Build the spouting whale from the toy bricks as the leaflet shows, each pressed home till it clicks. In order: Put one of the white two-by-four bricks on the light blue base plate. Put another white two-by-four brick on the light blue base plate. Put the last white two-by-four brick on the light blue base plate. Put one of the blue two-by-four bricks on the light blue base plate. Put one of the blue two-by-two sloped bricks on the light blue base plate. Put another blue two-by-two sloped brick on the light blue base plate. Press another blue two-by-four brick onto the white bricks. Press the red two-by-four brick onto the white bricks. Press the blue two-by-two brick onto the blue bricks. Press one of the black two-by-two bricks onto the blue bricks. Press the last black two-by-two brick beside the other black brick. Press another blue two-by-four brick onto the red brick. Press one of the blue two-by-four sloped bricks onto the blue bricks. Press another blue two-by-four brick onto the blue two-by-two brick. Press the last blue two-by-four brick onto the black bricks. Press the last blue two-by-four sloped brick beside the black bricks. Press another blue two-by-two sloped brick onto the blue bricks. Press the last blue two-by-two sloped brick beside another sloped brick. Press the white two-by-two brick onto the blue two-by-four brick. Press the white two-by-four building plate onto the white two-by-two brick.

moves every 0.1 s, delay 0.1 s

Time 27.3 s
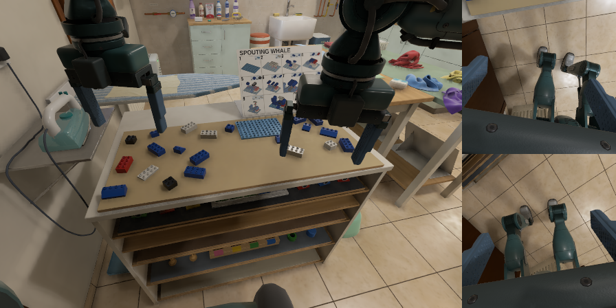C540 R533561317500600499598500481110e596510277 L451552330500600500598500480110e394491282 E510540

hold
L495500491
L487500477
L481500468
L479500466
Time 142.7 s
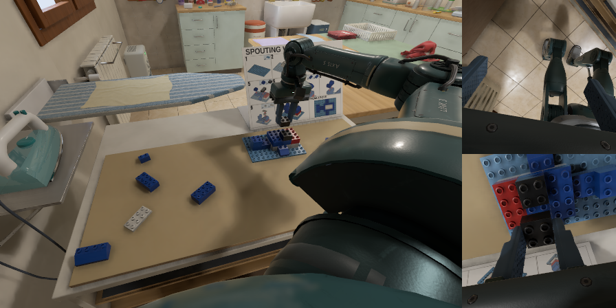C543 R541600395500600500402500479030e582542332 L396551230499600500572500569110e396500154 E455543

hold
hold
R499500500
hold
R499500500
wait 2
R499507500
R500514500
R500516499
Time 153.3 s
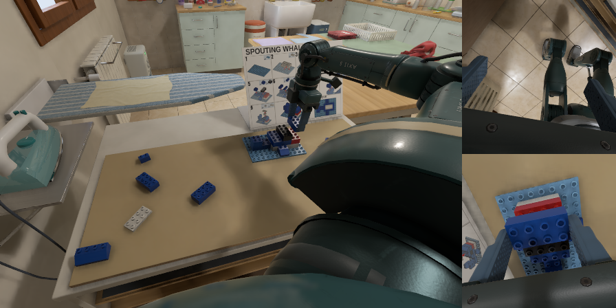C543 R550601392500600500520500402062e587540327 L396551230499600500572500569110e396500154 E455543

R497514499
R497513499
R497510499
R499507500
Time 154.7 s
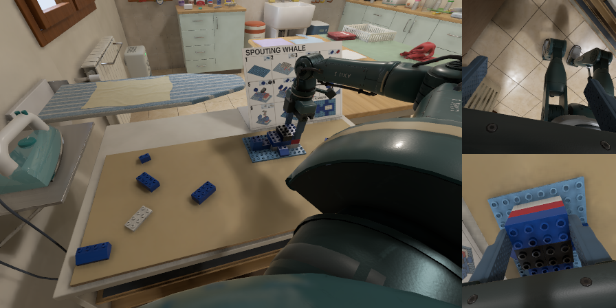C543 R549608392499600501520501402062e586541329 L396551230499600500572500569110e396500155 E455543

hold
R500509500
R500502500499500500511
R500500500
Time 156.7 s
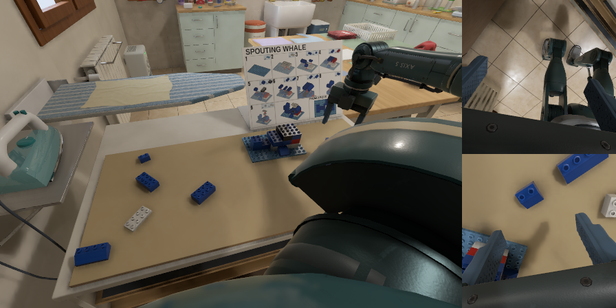C543 R584599383500600500572500430079e598534311 L396551230499600500572500569110e396500154 E455543

R538504492500482500500e507502487
R534508493501483500500
R527511494500486500500
R518513496500489499500
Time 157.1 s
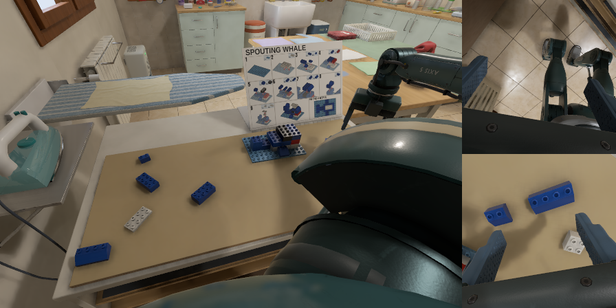C543 R599602380499600500587501450079e601534306 L396551230499600500572500569110e396500154 E455543

R509512498500492499500
R503508500
R501503500500499500500
hold
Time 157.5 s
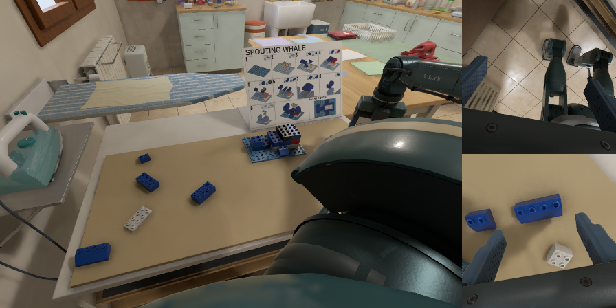C543 R603606379500600500591500458079e601535306 L396551230499600500572500569110e396500154 E455543

hold
R500514500500500500497
R500527500
R500529501
R500522501500500500495
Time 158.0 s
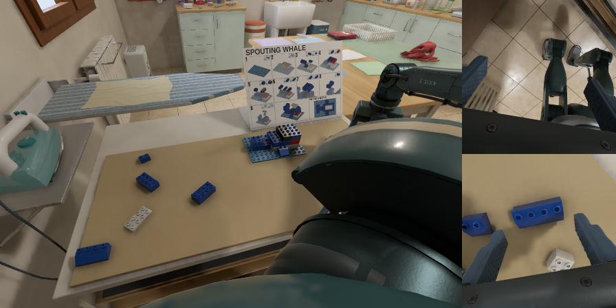C543 R603612379500600500591500459076e601536307 L396551230499600500572500569110e396500154 E455543

R500515500
R500509499
R500504500
R500502500
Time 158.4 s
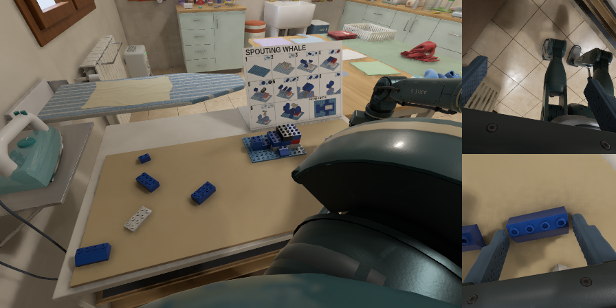C543 R603619379500600500591500458071e600537309 L396551230499600500572500569110e396500154 E455543

hold
R500500500500500500480
hold
hold
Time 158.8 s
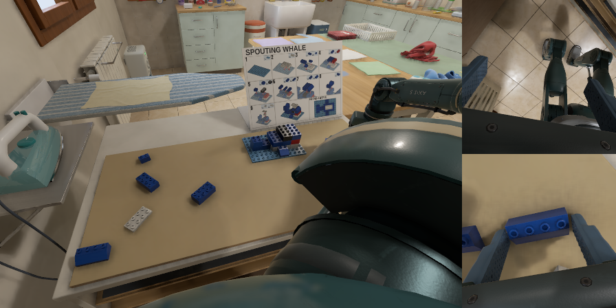C543 R603619379500600500591500458066e600537309 L396551230499600500572500569110e396500154 E455543

hold
R500498500
R500490500
R499480500
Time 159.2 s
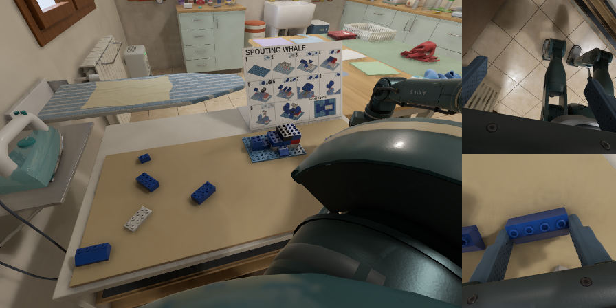C543 R603619379500600500591500458062e600537309 L396551230499600500572500569110e396500154 E455543

R494469500500506500500e504496491
R486463501500512500500e504497491
R471466503500516500500e501496497
R458473505499518500500
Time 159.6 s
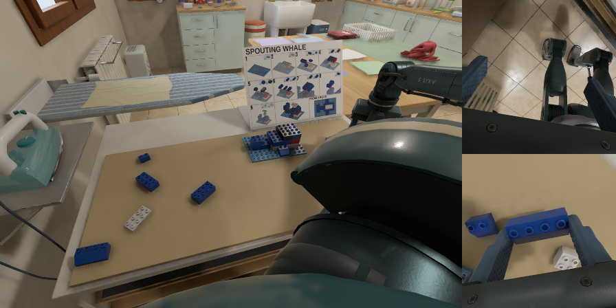C543 R600607380500600500587500451062e601535306 L396551230499600500572500569110e396500154 E455543

R450482506499518500500
R447488506500518501500
R446494506500519501500
R445497506500519501500
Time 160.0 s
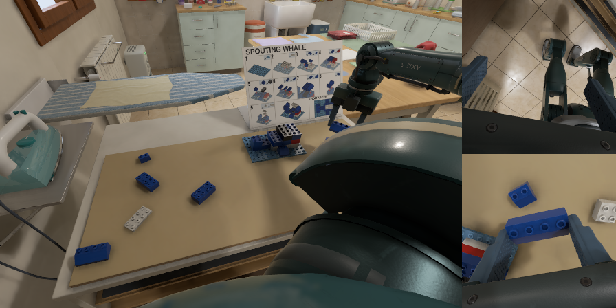C543 R581598382500600500572500430062e599534310 L396551230499600500572500569110e396500154 E455543

R445499506499519500500
R445499506500519500500
R445499506500519501500
R447500506500518501500
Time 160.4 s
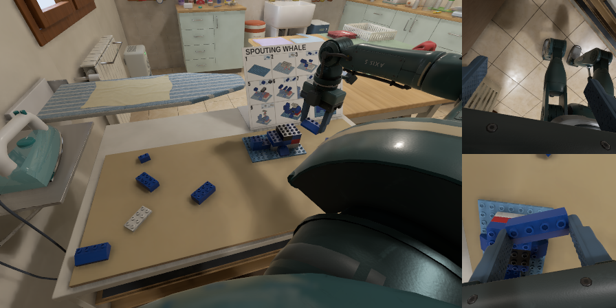C543 R558597385500600500550500413062e593536319 L396551230499600500572500569110e396500154 E455543

R452501506500516500500
R459503505500514500500
R471506503500511500500
R481508502500508501500
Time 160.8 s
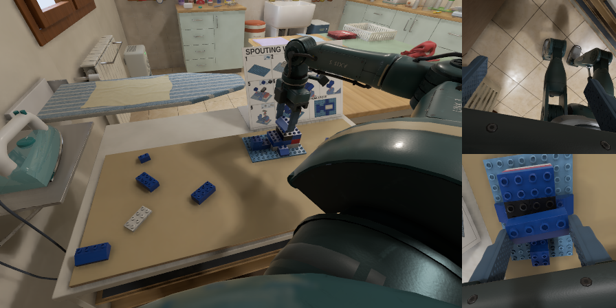C543 R538598387500600500528500404062e585541329 L396551230499600500572500569110e396500154 E455543

R491507501500505501500
hold
hold
hold
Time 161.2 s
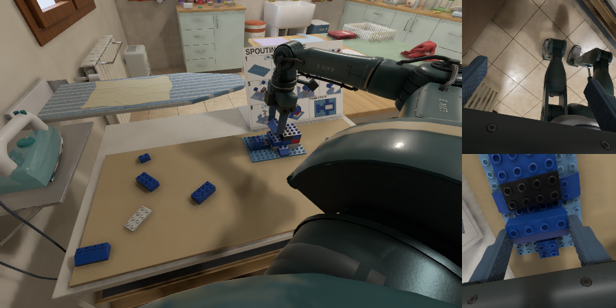C543 R532601388500600500520500402062e582542332 L396551230499600500572500569110e396500154 E455543

R501507500
R502514501500500499500
R502515501
R502512500
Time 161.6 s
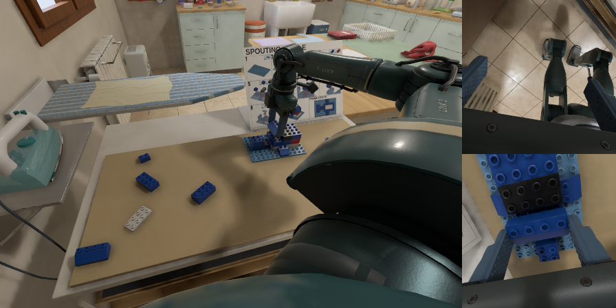C543 R533603388500600500520500402062e582543332 L396551230499600500572500569110e396500154 E455543

R502508500
R501506500
hold
hold
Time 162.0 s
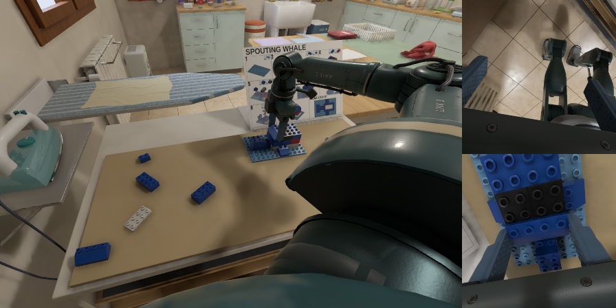C543 R534607388500600500520500402062e582543332 L396551230499600500572500569110e396500154 E455543

hold
R500505500
R500510500
R500515500
R501520500
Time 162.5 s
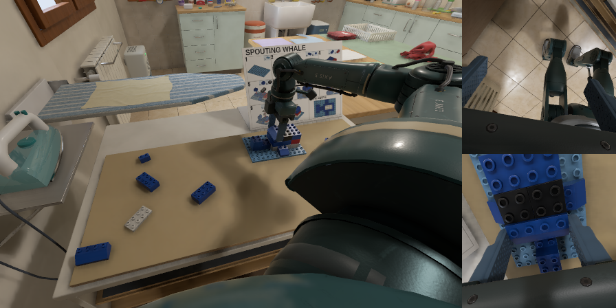C543 R534608389500600501520501402062e582543332 L396551230499600500572500569110e396500155 E455543

R501519500
hold
hold
R501509500
R501502500499500500511
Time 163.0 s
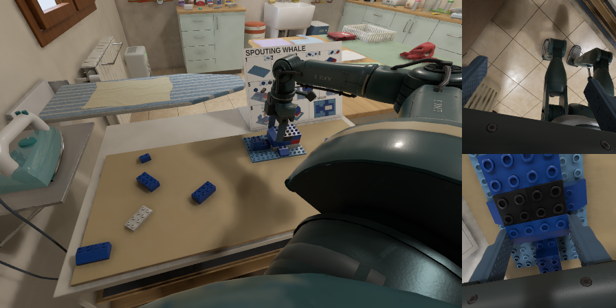C543 R534608389500600501520501402062e582543333 L396551230499600500572500569110e396500155 E455543

R500500500
hold
hold
R500497500
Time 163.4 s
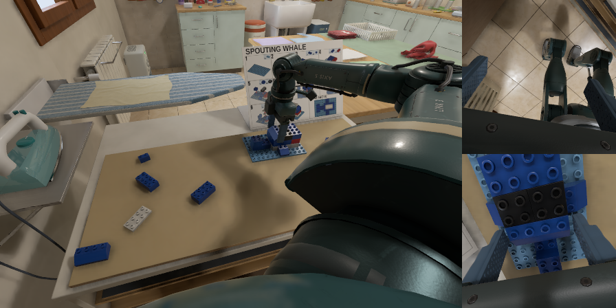C543 R534608388500600500520500402073e582543332 L396550230499600500572500569110e396500154 E455543

R500490501
R498482499500501500500
R485480493500504500500
R470483487500508500474
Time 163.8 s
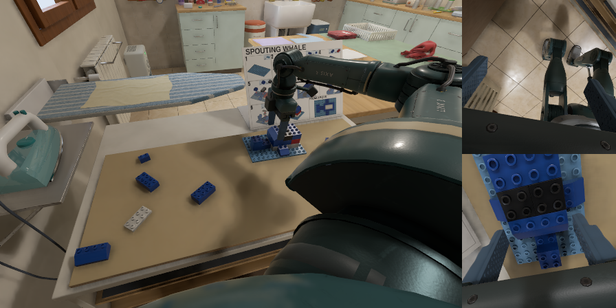C543 R533604388500600500520500402073e582543331 L396551230499600500572500569110e396500154 E455543

R458490482500510500500
R454496480500511500500
R451499478500512500500e479505515
R451499478500512500500e475504516
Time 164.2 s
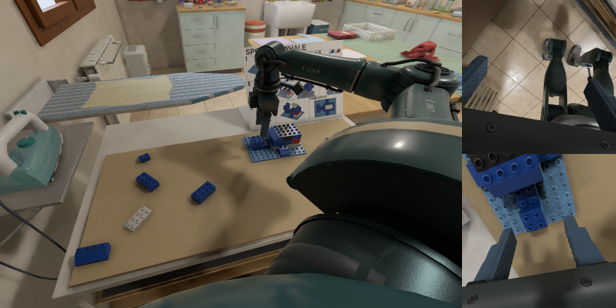C543 R518599382500600500507500400050e577545335 L396551230499600500572500569110e396500154 E455543

R451500479500512500500
R451501478499512500500
R451500478499512501500
R451500478500511500500
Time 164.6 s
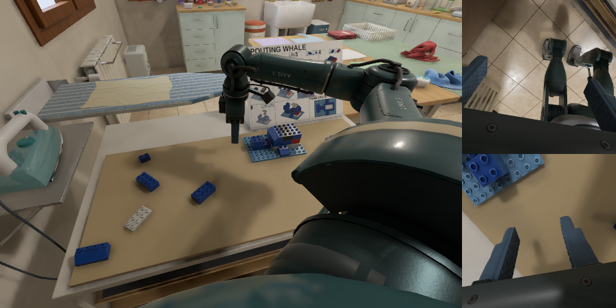C543 R497599373500600500489500401047e565547342 L396551230499600500572500569110e396500154 E455543

R451500479500511500500
R450500479500512500500
R451500478500512500500
R451500478500512500500
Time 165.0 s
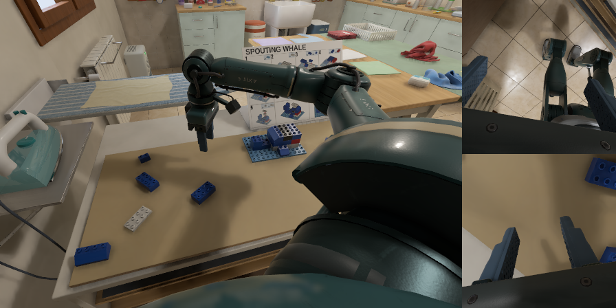C543 R476599364500600500472500404047e549551348 L396551230499600500572500569110e396500154 E455543

R452500478500512501500
R451501478500512501500
R451503479500511500500e453502497
R452506479500511500500e455500495
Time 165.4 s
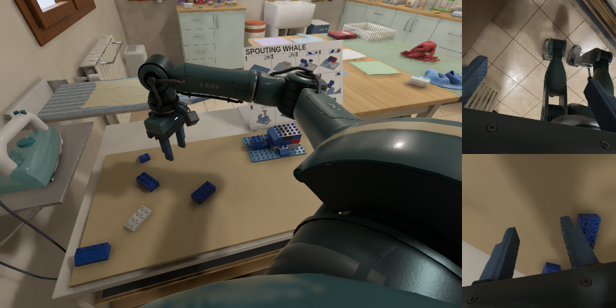C543 R456599355500600500456500410047e530553350 L396551230499600500572500569110e396500154 E455543

R459512482501510501500e461504493
R468517486501509501500
R480518492500507500500
R490517495500505500500
